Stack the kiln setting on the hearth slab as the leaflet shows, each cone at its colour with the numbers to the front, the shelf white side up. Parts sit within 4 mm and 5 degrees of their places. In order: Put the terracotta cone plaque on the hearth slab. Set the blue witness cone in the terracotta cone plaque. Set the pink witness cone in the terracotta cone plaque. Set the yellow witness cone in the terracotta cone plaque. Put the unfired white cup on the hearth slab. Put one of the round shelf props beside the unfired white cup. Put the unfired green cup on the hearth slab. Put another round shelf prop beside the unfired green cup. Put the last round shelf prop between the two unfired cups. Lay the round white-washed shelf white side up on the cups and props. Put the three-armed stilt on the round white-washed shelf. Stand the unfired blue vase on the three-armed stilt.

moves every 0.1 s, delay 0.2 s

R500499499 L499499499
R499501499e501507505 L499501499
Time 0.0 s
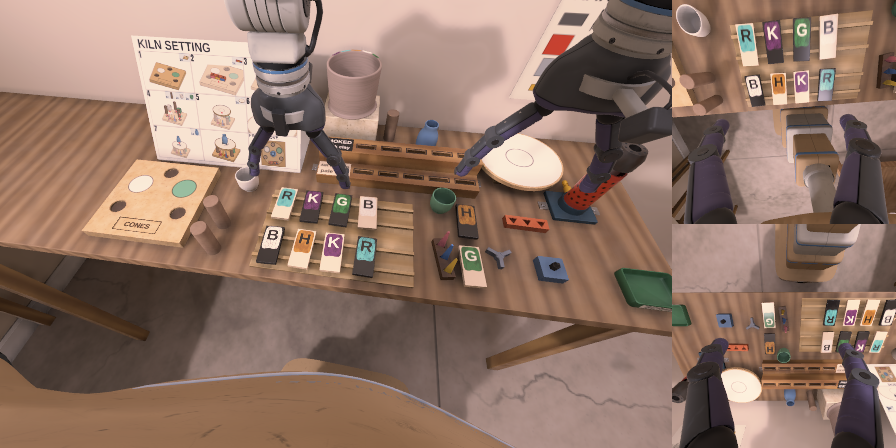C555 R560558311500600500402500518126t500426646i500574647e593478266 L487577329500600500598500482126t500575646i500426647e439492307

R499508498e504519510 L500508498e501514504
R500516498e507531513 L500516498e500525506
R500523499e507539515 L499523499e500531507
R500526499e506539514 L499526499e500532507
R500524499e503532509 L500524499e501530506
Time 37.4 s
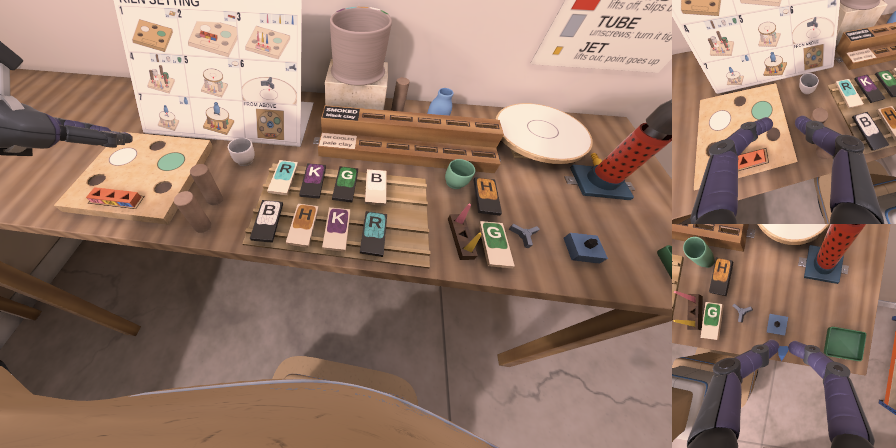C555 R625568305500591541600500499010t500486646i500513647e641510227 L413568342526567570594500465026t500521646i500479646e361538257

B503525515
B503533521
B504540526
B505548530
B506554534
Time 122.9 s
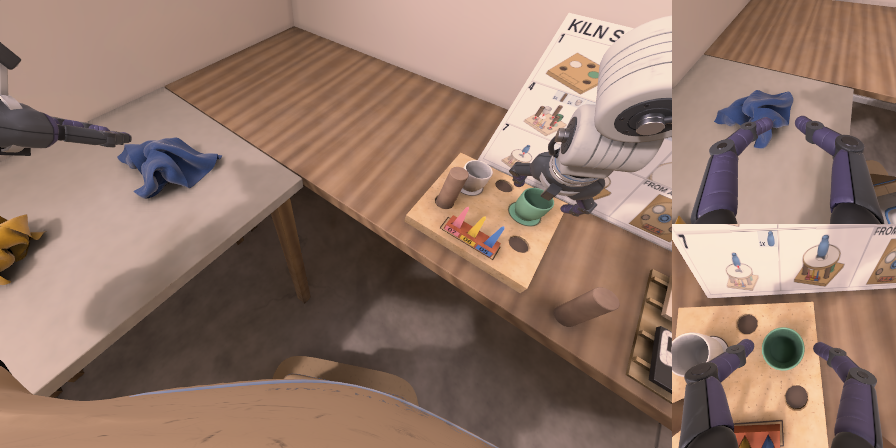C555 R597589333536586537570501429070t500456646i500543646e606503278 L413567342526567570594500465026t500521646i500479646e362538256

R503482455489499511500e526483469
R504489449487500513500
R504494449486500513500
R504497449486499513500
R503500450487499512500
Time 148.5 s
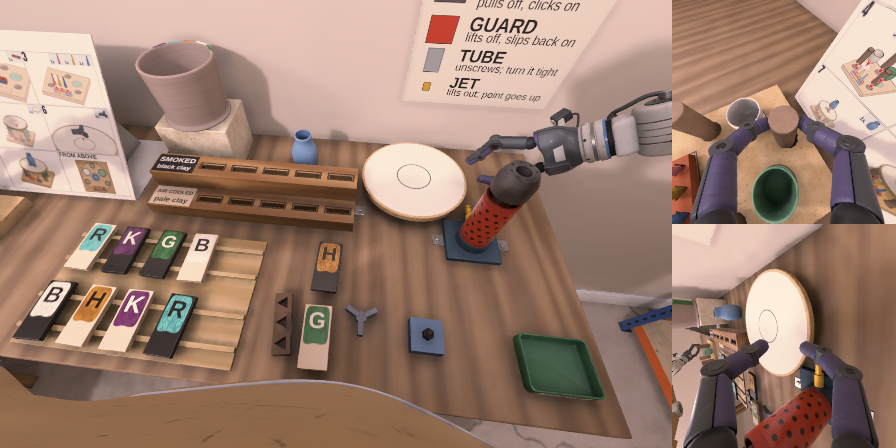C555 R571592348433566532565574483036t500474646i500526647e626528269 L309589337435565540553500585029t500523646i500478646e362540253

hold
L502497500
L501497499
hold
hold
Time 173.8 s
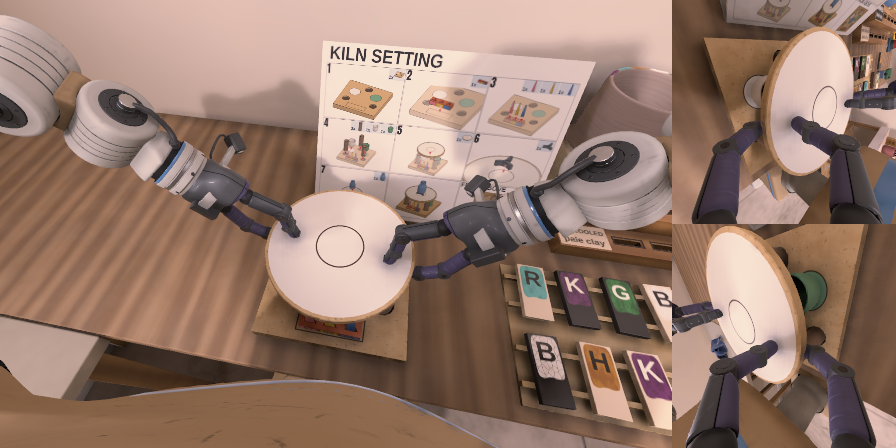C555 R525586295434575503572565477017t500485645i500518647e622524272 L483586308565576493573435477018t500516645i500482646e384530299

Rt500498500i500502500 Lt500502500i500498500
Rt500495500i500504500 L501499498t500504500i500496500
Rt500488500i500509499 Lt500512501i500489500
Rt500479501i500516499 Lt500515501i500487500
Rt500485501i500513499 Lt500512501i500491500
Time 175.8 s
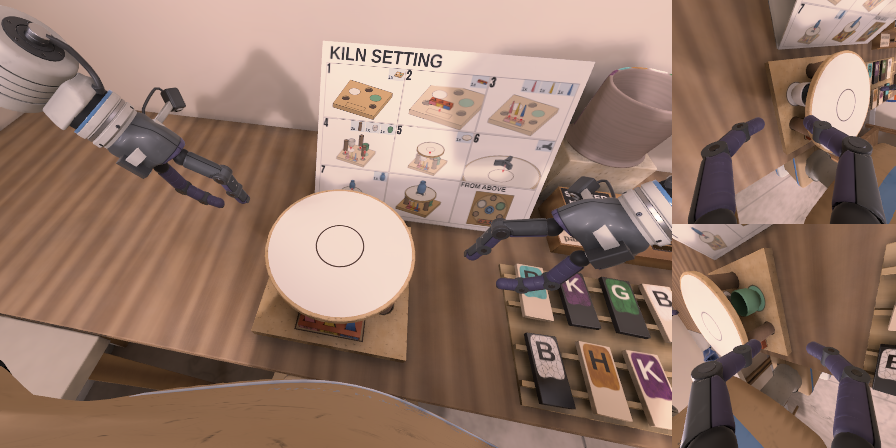C555 R564584292445583502575551457053t500465646i500534646e638520247 L454576322549587504584455469045t500531646i500469647e376522289

R556504499492512489500 L453489525509500518500e505473497
R556504498492513489500e501492492 L453489526509500518500e506474497
R556504497492513488500e499487494 L455489525508500516500e505476496
R555504497493513488500e498483495 L459491522507500514500e506478496
R555504496494514487500e498485496 L464492519506500511500e506480496
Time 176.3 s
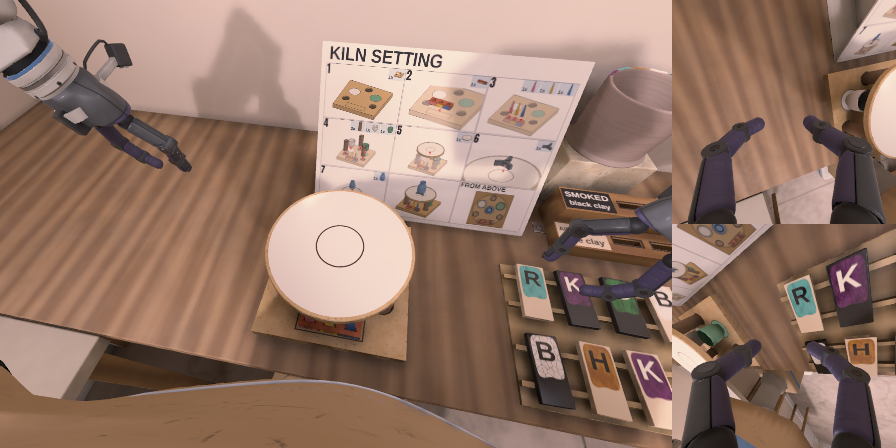C555 R594587292460592500570531436053t500465646i500534646e640517240 L429571336523596518592485465045t500531646i500469647e377510286

R555504494494515487500e498490498 L471493515504500509500e505484497
R555504492494515487500e498491499 L478494511503500506500e505488498
R555504492495515487500e498493499 L486496507e504492499
R553504490496515487500e499496499 L493498503501499502500
R553504488496516486500e500498498
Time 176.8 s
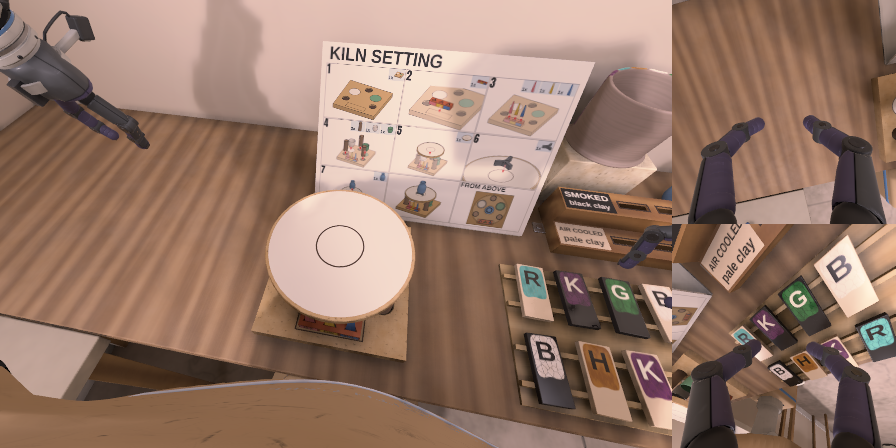C555 R620590289477597498556512418053t500465646i500534646e640513237 L416568343511597523593499464045t500531646i500469647e378503283

R554505486497516486500e500497497 L499498499
R553505485498515487500e500497496
R553504483498515487500e501500494
R553504480499515487500e502503494 L500499499
R553506478499515487500
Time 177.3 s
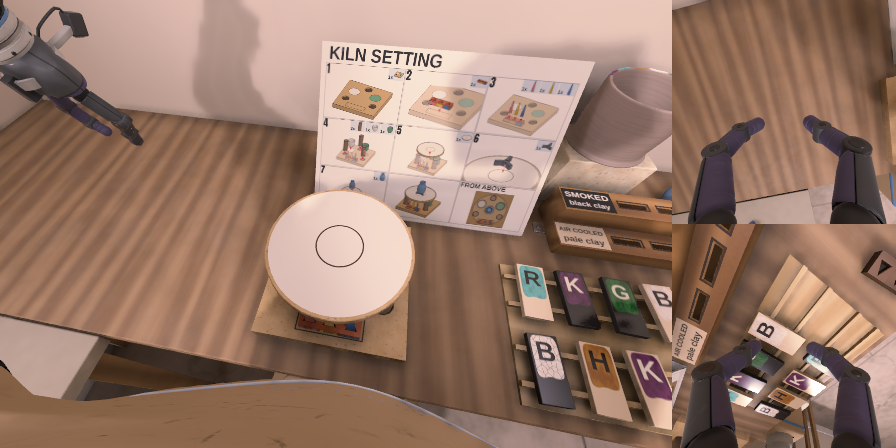C555 R648593283497600497532498405053t500465646i500534646e641513234 L415568344509597524594500465045t500531646i500469647e378502283

R552506478500514487500
R551506475500513487500
R550504472501513488500
R548504470501512489500
R548504470501511489500e504519489
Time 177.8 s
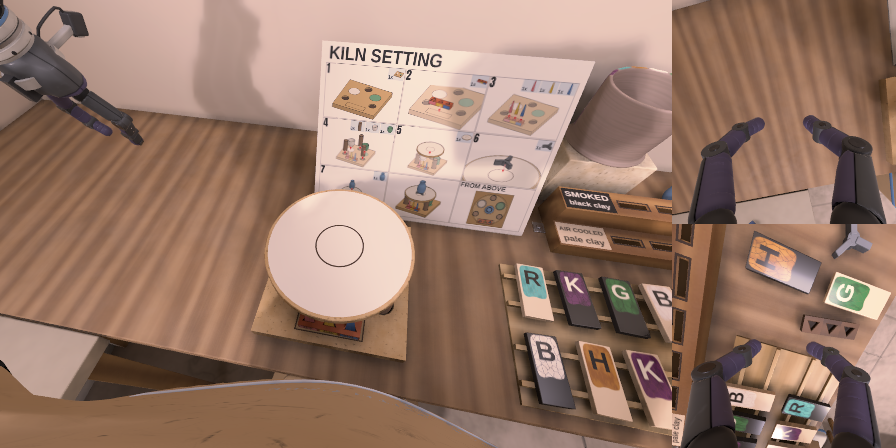C555 R675597271515599495506494400053t500465646i500534646e643518227 L415568344509597524594500465045t500531646i500469647e378502283

R547505471502510490500e503518490
R544506472501509491500e502514494
R538506478501507492500e501510500
R530508483501505494500e501508504
R521509489501503495500e501507505
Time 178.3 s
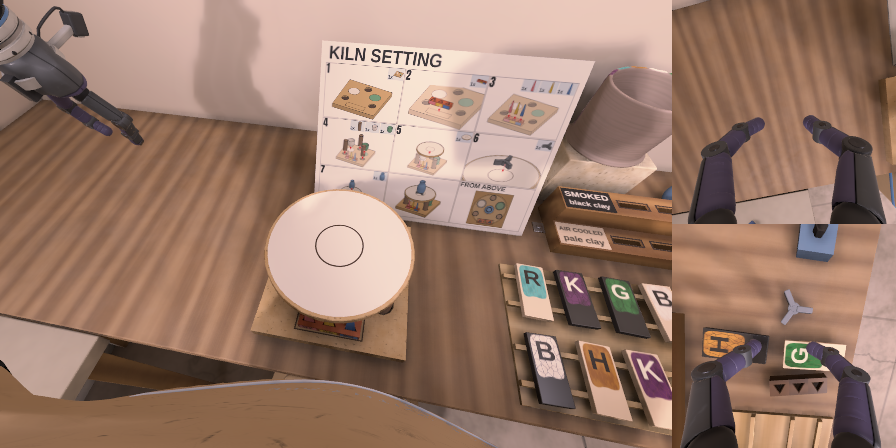C555 R701601256529595494486498401053t500465646i500534646e644526224 L415568344509597524594500465045t500531646i500469647e378502284

R512509494500502496500e501506504
R505505497
hold
hold
hold
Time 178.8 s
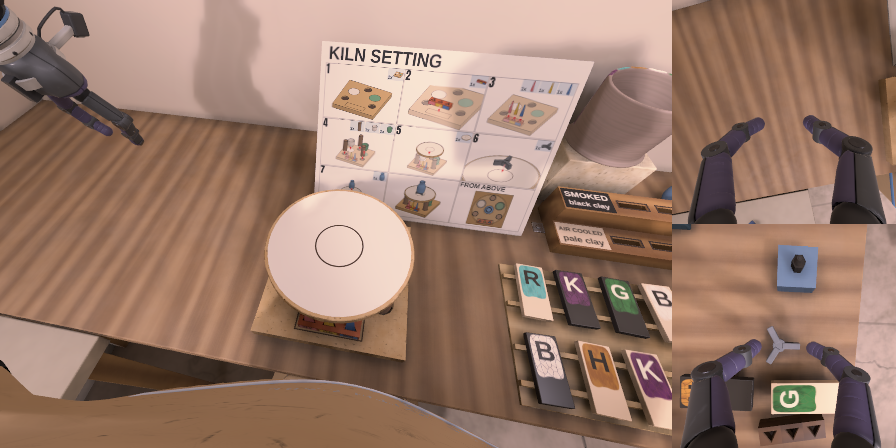C555 R708605253533594493483499402053t500465646i500534646e644528225 L415568344509597524594500465045t500531646i500469647e378502284

hold
hold
R497497500 L498499499
hold
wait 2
R496505497501501500500
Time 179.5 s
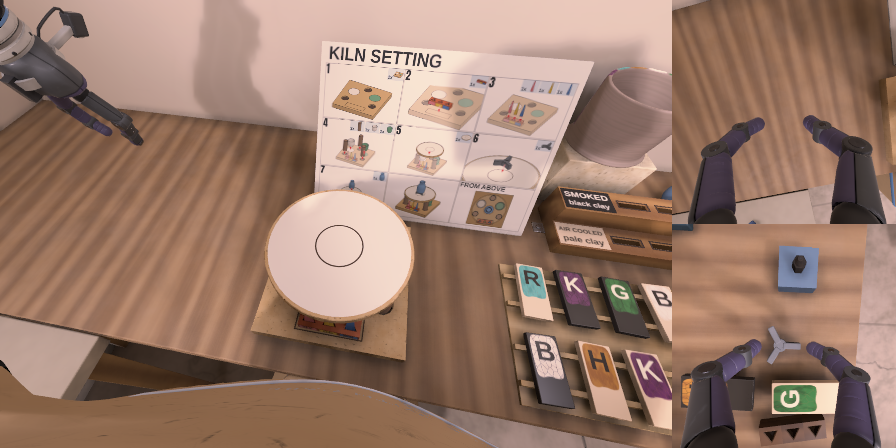C555 R707605253533594493483499402053t500465646i500534646e644528224 L414568344509597524594500465045t500531646i500469647e378502284

R494512495
R496513496
R498509498
R498504499 L499500500
hold
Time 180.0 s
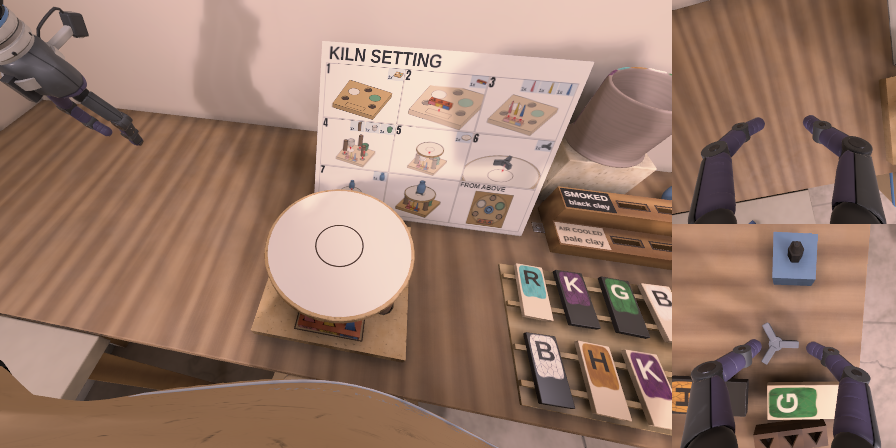C555 R706610252533594494482500402053t500465646i500534646e644530222 L414568344509597524594500465045t500531646i500469647e378502284

R499498499
hold
hold
R500499499t500505500i500495500
R502499499
Rt500505500i500495500
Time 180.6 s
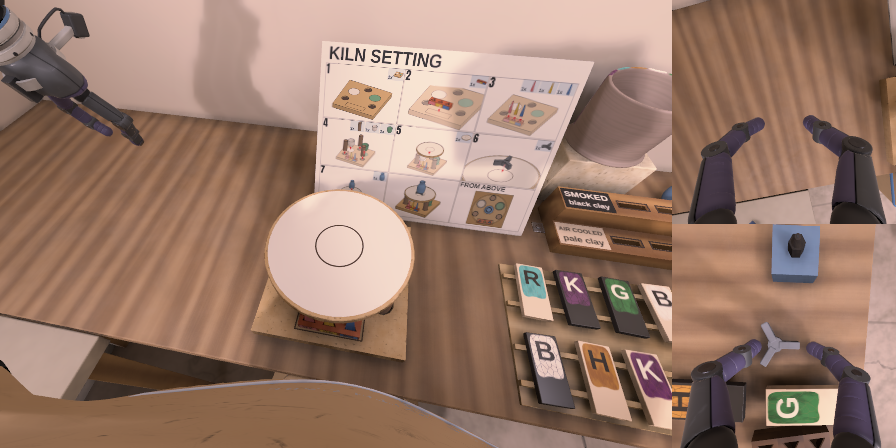C555 R706611252533594494482500402051t500466646i500534646e644530222 L414568344509597524594500465045t500531646i500469647e378502284

Rt500505500i500495500
Rt500505500i500495500
Rt500505500i500495500
Rt500505500i500495500
Rt500501500i500498500
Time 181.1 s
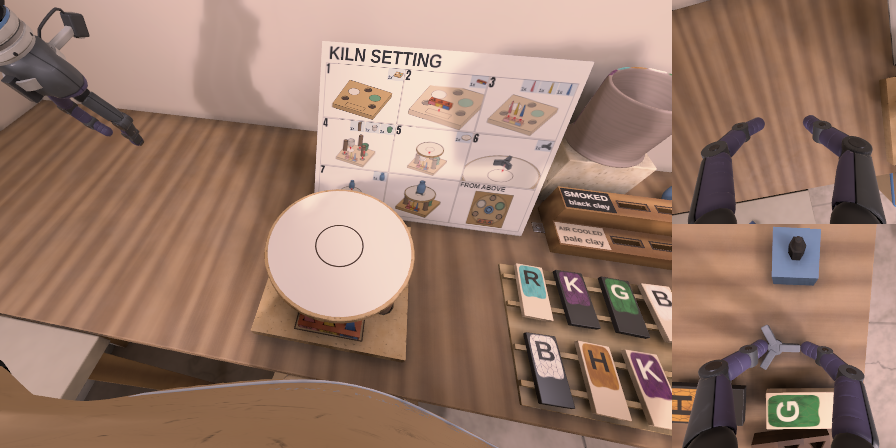C555 R707611252533594494482500402035t500475646i500526647e644530223 L414568344509597524594500465045t500531646i500469647e378502284

Rt500504499i500493498
Rt500507497i500488496
Rt500509497i500486496
Rt500509497
R499497500
R498490500
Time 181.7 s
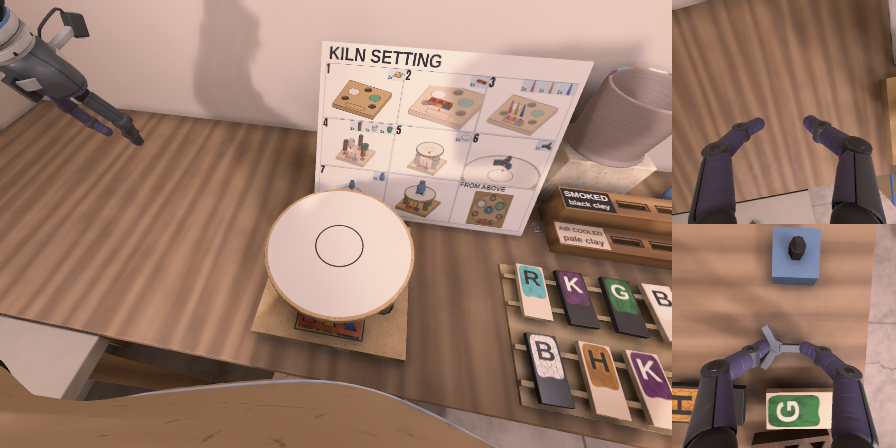C555 R707611252533594494482500402033t500475646i500525646e644530223 L414568344509597524594500465045t500531646i500469647e378502284

R497483501500499500500
R489479507499496501500
R480478516498492502500
R471480527496488503500
R466485534495485505500
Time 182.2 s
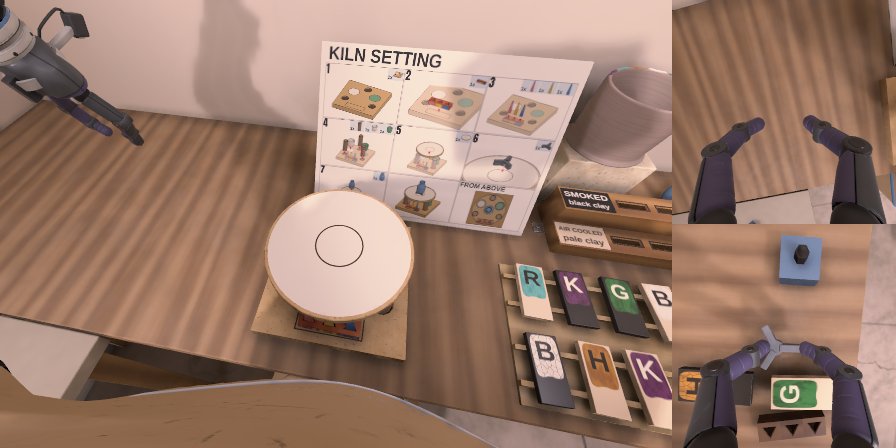C555 R702604256532594495488499401033t500475646i500525646e644528222 L414568344509597524594500465045t500531646i500469647e378502284

R462488538495482506500
R460489538495480506500
R459489536495478506500
R458489535496477507500
R455488532496476508500
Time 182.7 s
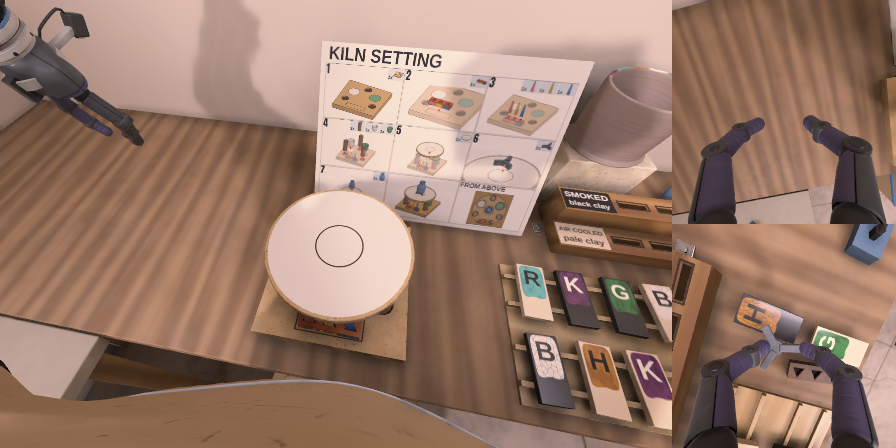C555 R683598275526597495522490403033t500475646i500525646e643522232 L414568344509597524594500465045t500531646i500469647e378502284

R453488528496475507500
R450488525496473507500
R448489521497473508500
R447489515497473508500
R445488511498472508500
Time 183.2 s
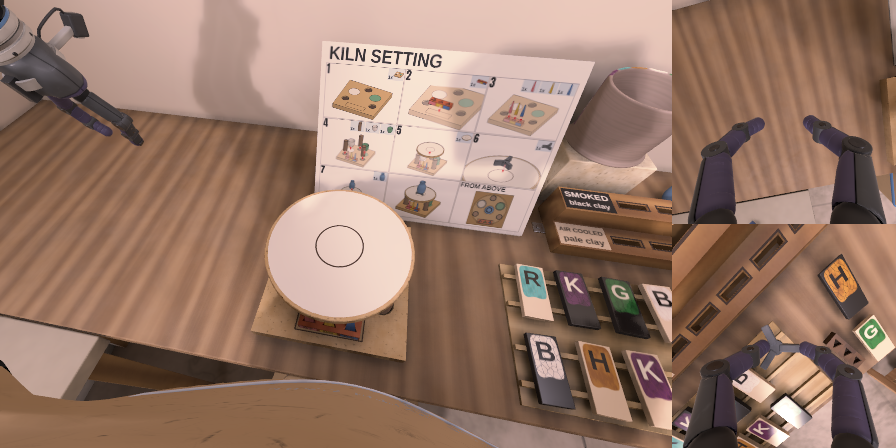C555 R656592291514599498568489428033t500475646i500525646e639513241 L414568344509597524594500465045t500531646i500469647e378502283

R444488507498471508500e493485506
R445488504499471508500e492482505
R445489501500472508500e493485503
R443489498500472508500e494488503
R444489496501472508500
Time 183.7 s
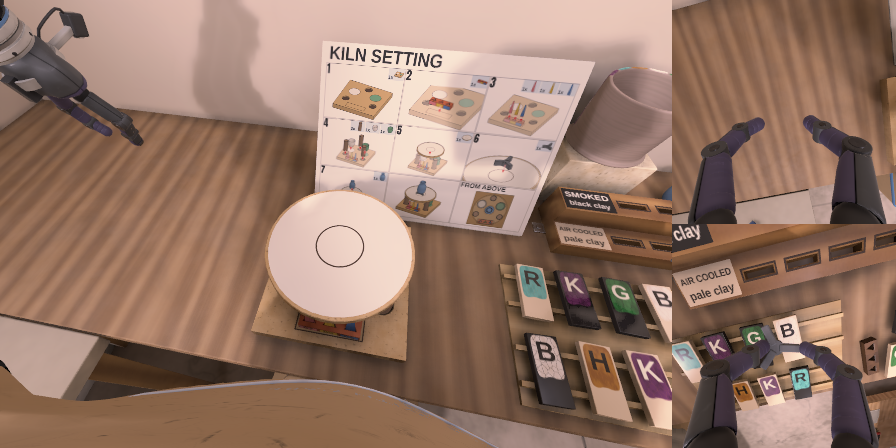C555 R626586293503600500596497472033t500475646i500525646e636505243 L414568344509597524594500465045t500531646i500469647e378502283

R445489495502472507500
R445490494502472507500
R444490493502473507500
R443490493503473507500
R444490493504474507500e489489511
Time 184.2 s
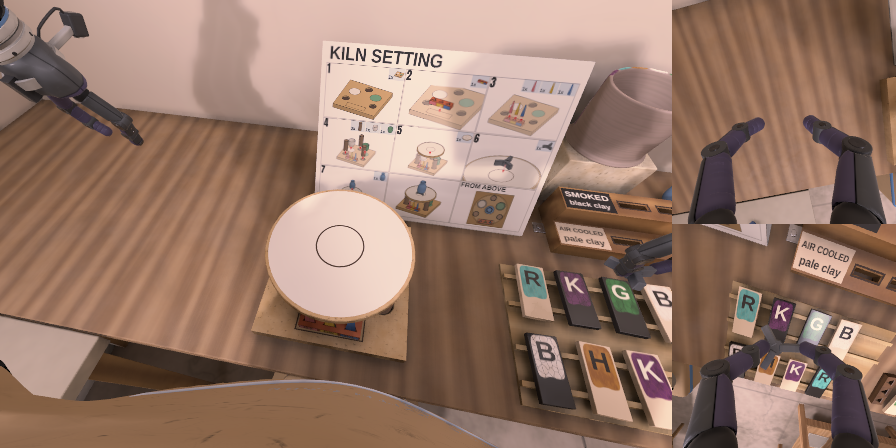C555 R600582291494600502598506517033t500475646i500525646e633501245 L414568344509597524594500465045t500531646i500469647e378502283

R444490494504475507500e488491515
R443490495504475506500
R444490496504476506500
R444490497505477506500
R444491500505478506500
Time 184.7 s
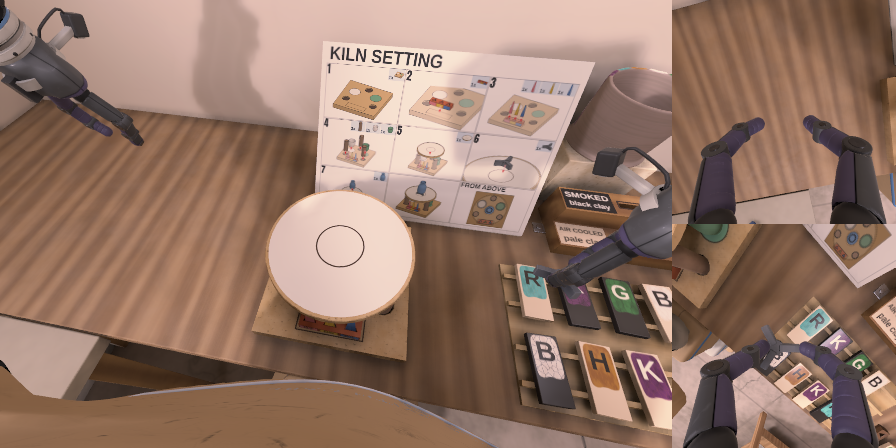C555 R568577288483598503577511563033t500475646i500525646e625495254 L415569344509597524594500465045t500531646i500469647e379502283

R444491502505479506500e471490525
R443490505505480505500
R443490508506482505500
R445491511505483505500
R446491514505483505500e460493520
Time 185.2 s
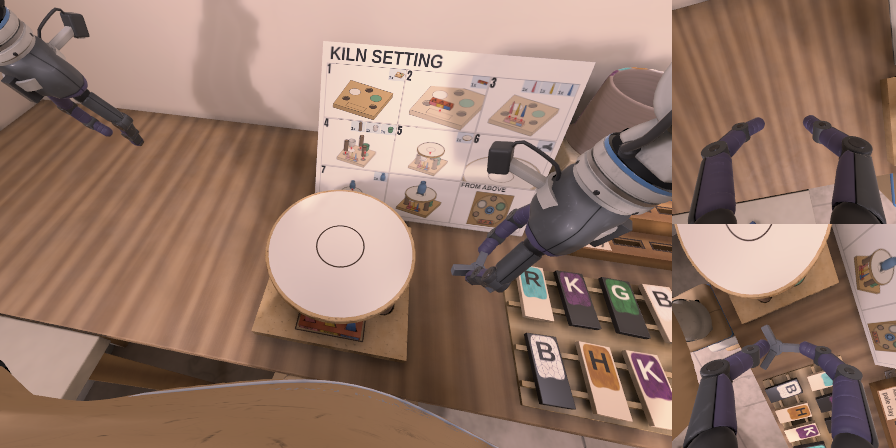C555 R542573291476597505552509585033t500475646i500525646e609490267 L415569344509597524594500465045t500531646i500469647e379502283

R447493516505485504500e458493517
R449495518506487504500e458499516
R454500519505489503500
R460505518504490503500
R471512514504492503500
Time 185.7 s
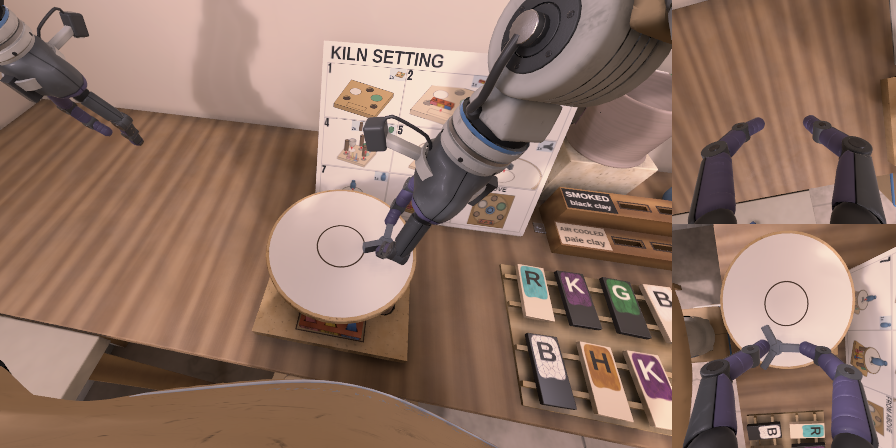C555 R514571300470595505527504596033t500475646i500525646e586487276 L415568344509597524594500465045t500531646i500469647e379502283

R482517509503495502500
R492517504502497502500
R498513501
R500507499
R501502499
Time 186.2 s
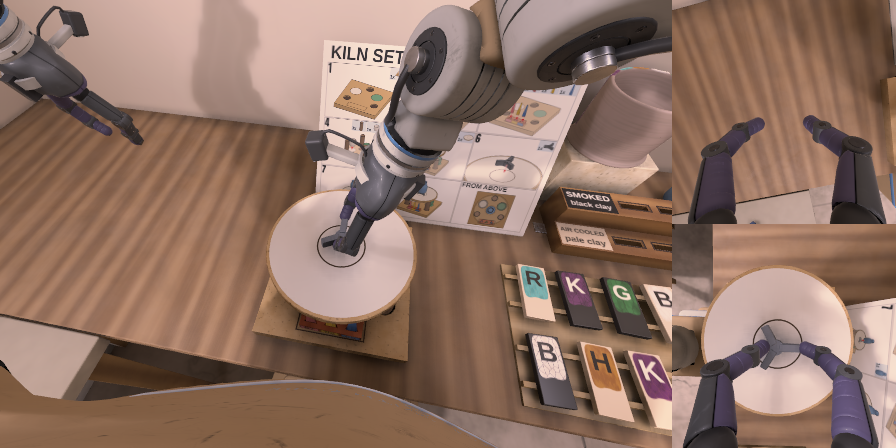C555 R505579304466594505518501598033t500475646i500525646e578493282 L415568344509597524594500465045t500531646i500469647e379502283

hold
hold
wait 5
R502499498
R503499498
hold
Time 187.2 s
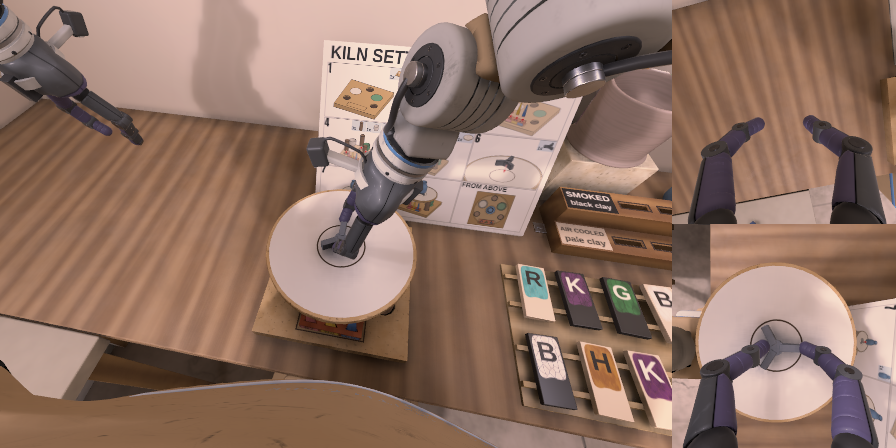C555 R505580304466594506518500598033t500475646i500525646e579494282 L415568344509597524594500465045t500531646i500469647e379502283

hold
hold
R500501499
R501503499
R501504499
R501503499
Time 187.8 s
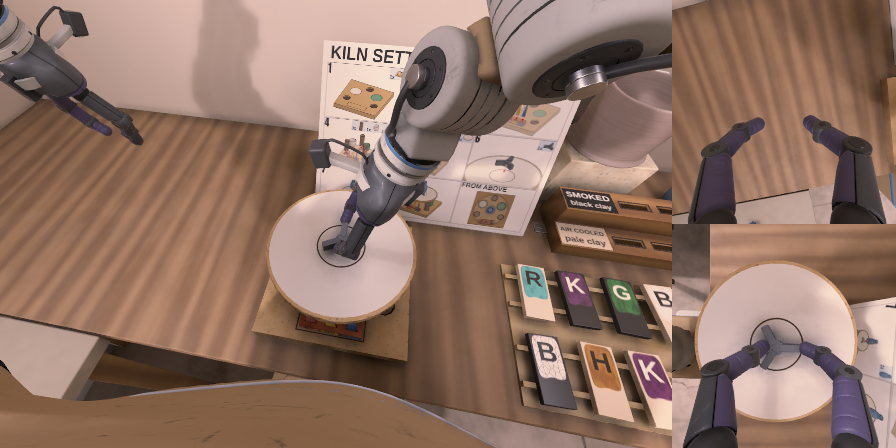C555 R505580304466594506518500598033t500475646i500525646e579494282 L415568344509597524594500465045t500531646i500469647e379502283

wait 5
Rt500504499i500493498
Rt500501500i500499500
Rt500498500i500502500
Rt500496500i500504500
R501498499t500492500i500508500
R501497499t500492500
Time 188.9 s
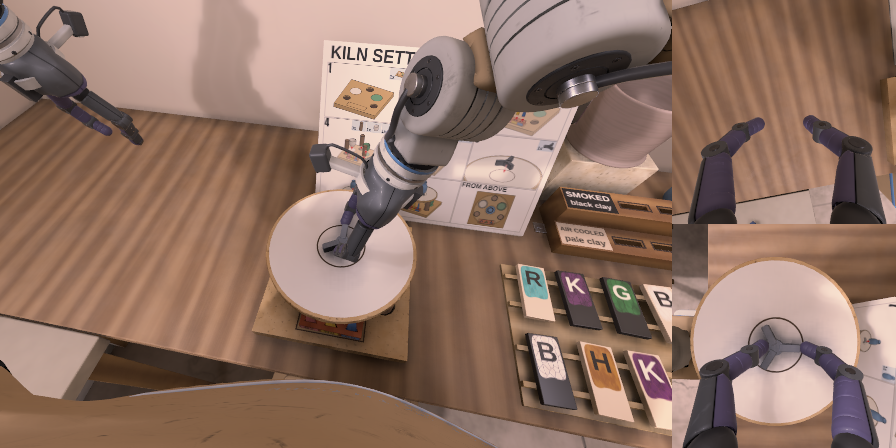C555 R505582304466594506518500598038t500473646i500527646e579495283 L415568344509597524594500465045t500531646i500469647e379502283

R501493498t500495500
R501488498
R503484498500501499500
R508481499500502499500
R521483498500504499500
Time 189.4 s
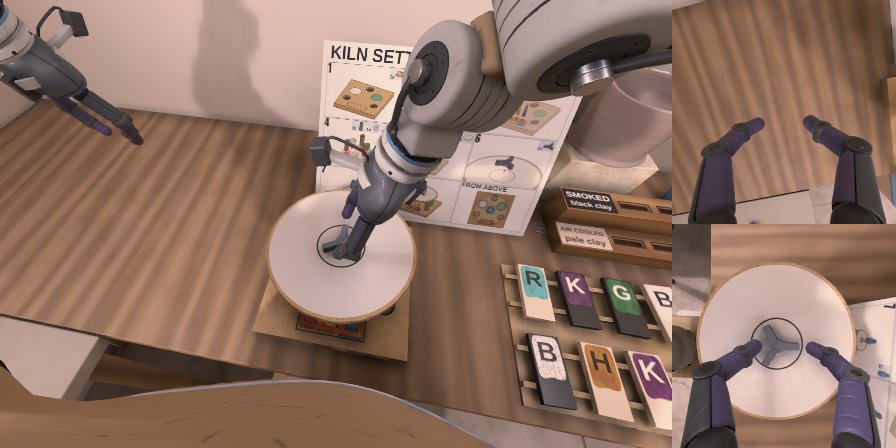C555 R506577304467594506518500598051t500466646i500534646e579492281 L415568344509597524594500465045t500531646i500469647e379502283

R535487497500506498500
R545493493500509497500
R551497491500512496500
R554500490499513496500e535494481
R554500491500514496500
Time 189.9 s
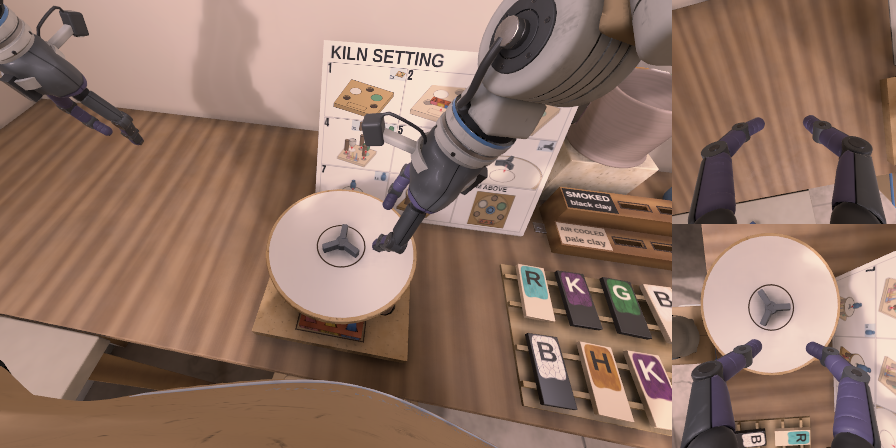C555 R524572303471595511532499595051t500466646i500534646e594488274 L415568344509597524594500465045t500531646i500469647e379502283

R553500491500516496500
R554500492501517496500
R554500494501517495500
R555501496501518495500
R552500498502518496500e524503477
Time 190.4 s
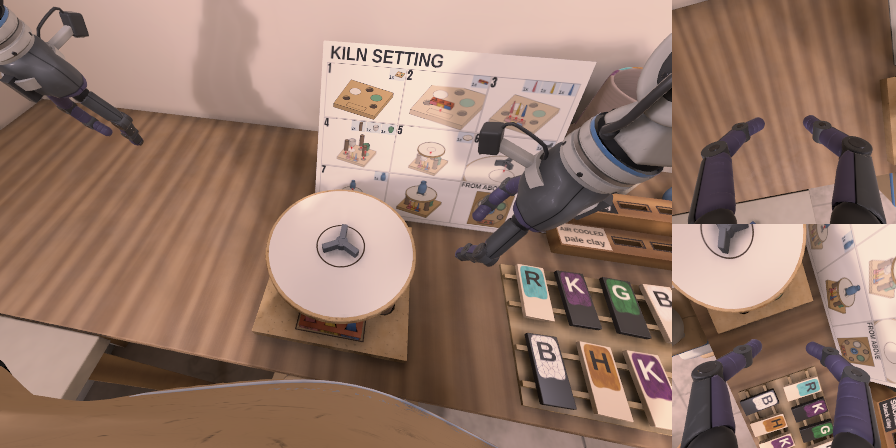C555 R553573299482597518557495582051t500466646i500534646e613488262 L415568344509597524594500465045t500531646i500469647e379502283

R551500500503519496500e522504477
R549500502503519496500e519506480
R549500504503518497500e518509482
R548500506504518497500e517510483
R547500508505519497500e514510486
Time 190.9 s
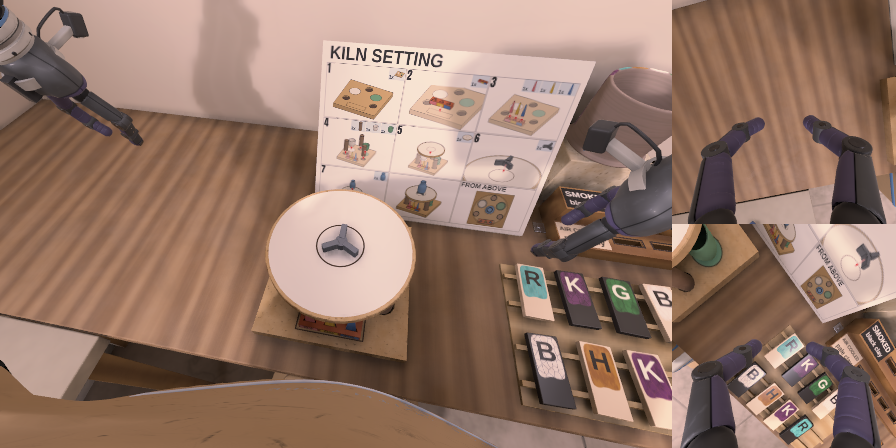C555 R580574300495596527581488558051t500466646i500534646e625491249 L415568344509597524594500465045t500531646i500469647e379502283

R546500509505519498500e513511487
R545500511506518498500
R545500513506518498500
R544500514507518498500
R545500515507518498500
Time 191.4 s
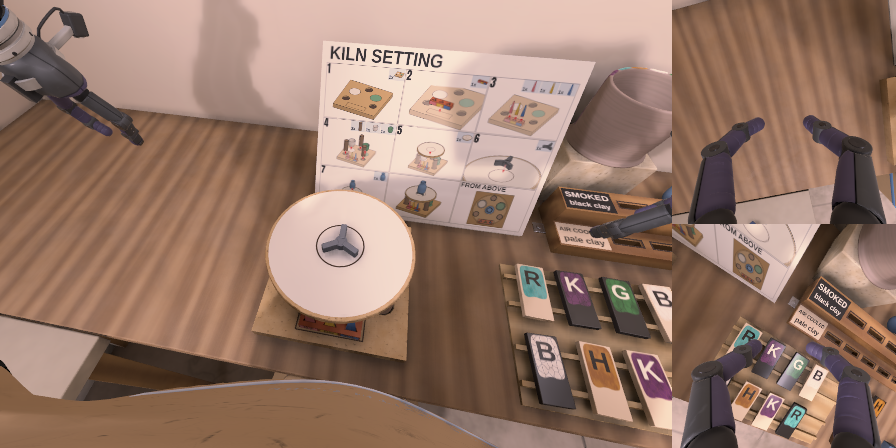C555 R605574306508593535595482527051t500466646i500534646e633498242 L414568344509597524594500465045t500531646i500469647e378502284

R544499516508517499500
R544499518508517499500e505508497
R544500519509517499500e503507500
R544499521509517499500e504512503
R546499522510517500500e505516505
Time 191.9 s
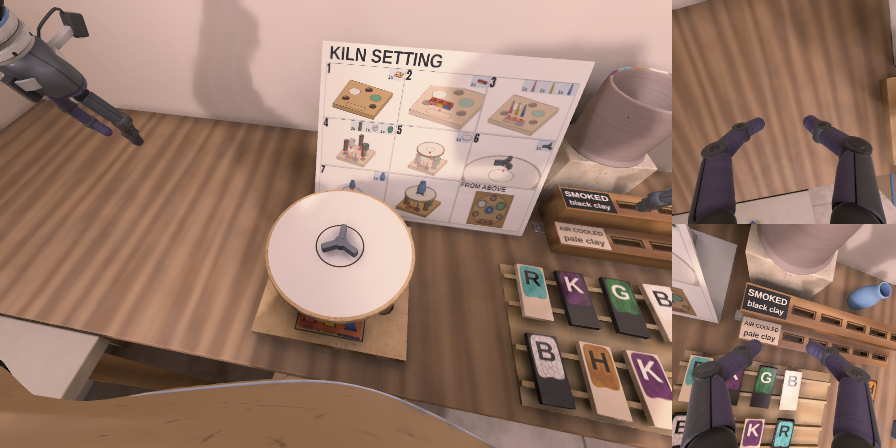C555 R631575317522588543598480490051t500466646i500534646e636504239 L414568344509597524594500465045t500531646i500469647e378502283

R547500524510517501500e504516507
R547500525511516501500e502514509
R547500526511515500500e500512511
R547499527511515500500
R546501527511514500500
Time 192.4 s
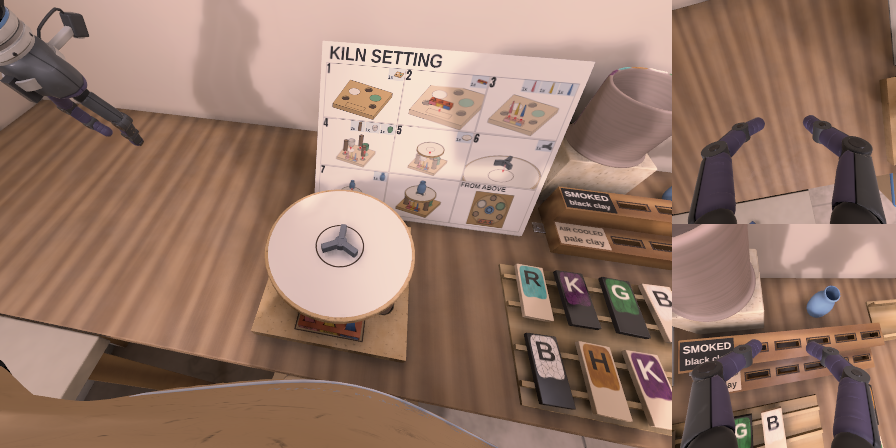C555 R654576329533581548591486462051t500466646i500534646e638511242 L414568344509597524594500465045t500531646i500469647e378502283

R546503527510512500500
R543506525509510500500
R538510523509508501500
R531514519508507500500
R523516514506505500500
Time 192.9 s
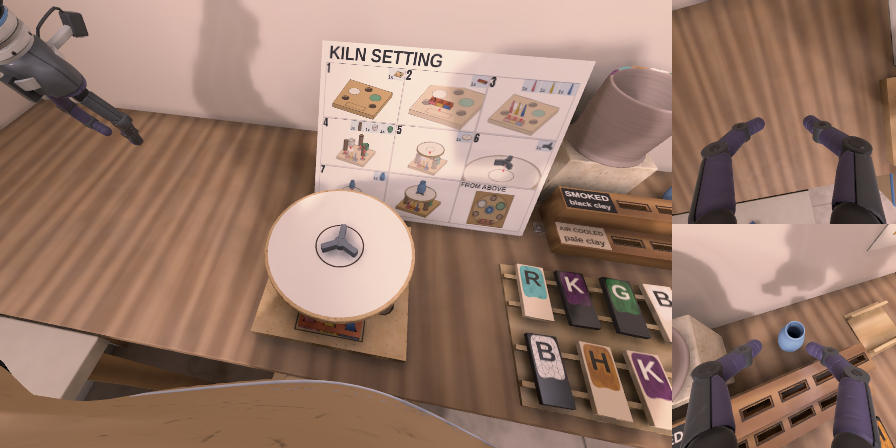C555 R678579342542574552581496441051t500466646i500534646e635517252 L414568344509597524594500465045t500531646i500469647e378502283

R512516509504503500500
R504513506503502499500
R500507503
hold
hold
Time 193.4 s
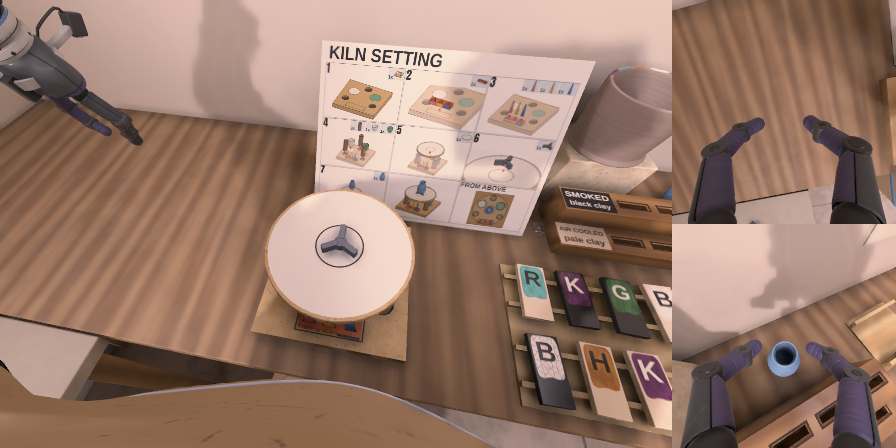C555 R685587346545571554577499436051t500466646i500534646e633523258 L414568344509597524594500465045t500531646i500469647e378502283

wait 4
R498498498
hold
R498498499
hold
hold
R500507496501500501500
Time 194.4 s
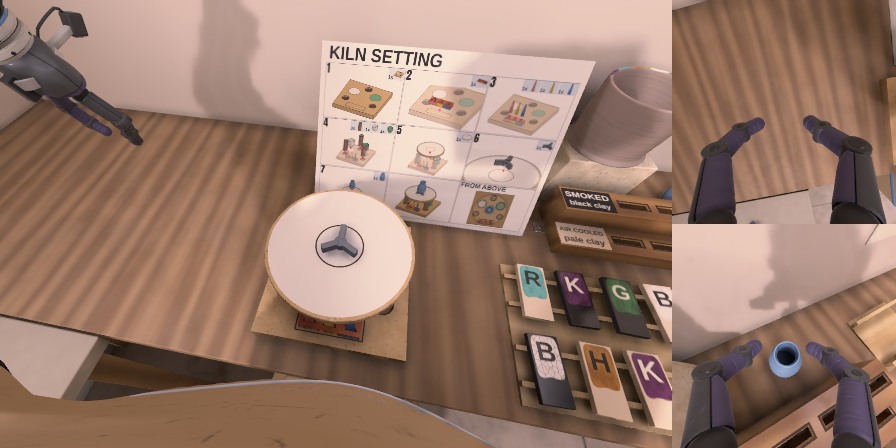C555 R684587347545571554577499436051t500466646i500534646e633523258 L414568344509597524594500465045t500531646i500469647e378502283

R501516494
R501517495
R500512497
R499506499
hold
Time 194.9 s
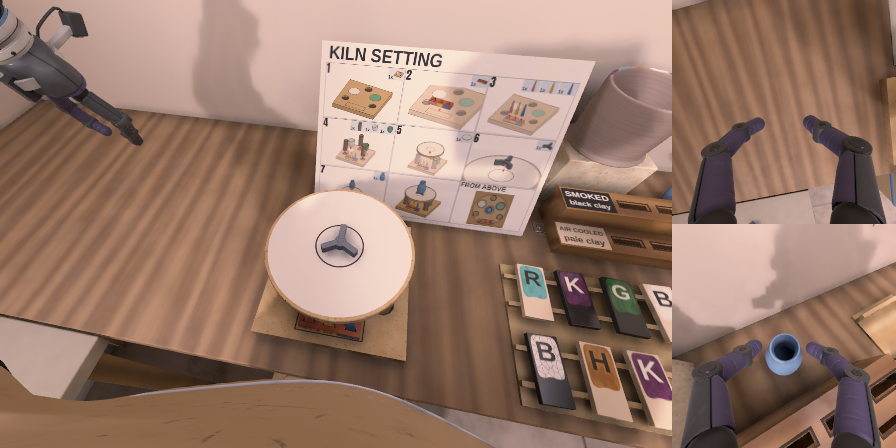C555 R684594345545571555577500436051t500466646i500534646e634526257 L414568344509597524594500465045t500531646i500469647e378502283

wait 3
R500499498t500505500i500495500
hold
R499499499
Rt500505500i500495500
Ri500495500
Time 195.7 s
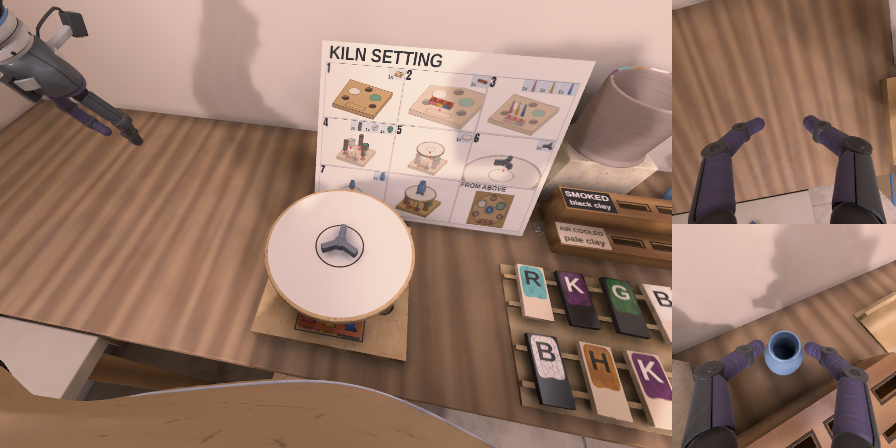C555 R685595345545571555577500436043t500470646i500530646e634527257 L414568344509597524594500465045t500531646i500469647e378502283

Rt500505500i500495500
Rt500505500i500495500
Ri500495500
Rt500501500i500499500
Rt500503499i500494498
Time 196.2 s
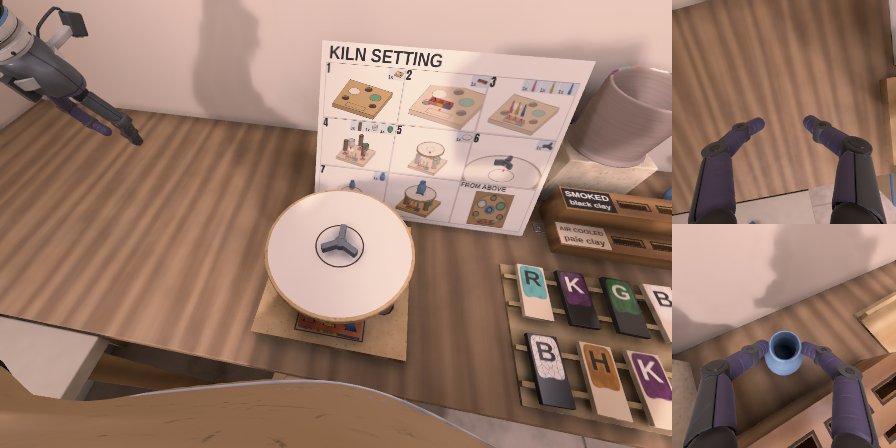C555 R684595346545571555577500436033t500476646i500525647e634527257 L414568344509597524594500465045t500531646i500469647e378502283

Rt500507498i500489497
Rt500509497i500487496
R499497498
R499491498t500509497i500487496
R499483498
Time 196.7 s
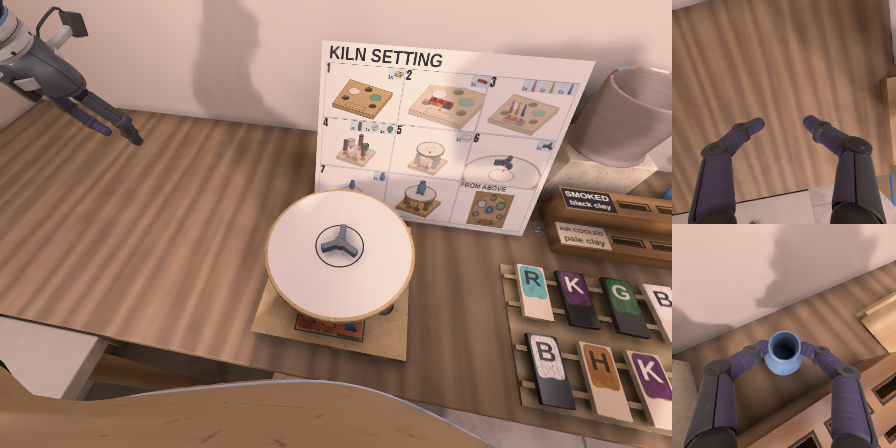C555 R684595345545571555577500436030t500477646i500524646e634527257 L414568344509597524594500465045t500531646i500469647e378502283

R497472497499498500500
R495464495498496501500
R490462492498494501500
R484464490497494501500
R474464487496492501500
